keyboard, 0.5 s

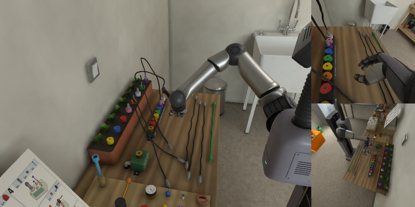R 55 703 946, -48 83 29, 80 28 53, 21, tips 12 22 104, 20 56 105, 5 56 105, -8 34 55. Base. Camera 808, -3 56 83, 100 5 0

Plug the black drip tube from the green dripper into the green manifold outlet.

> a13 f29 s87 k14 e5 l19
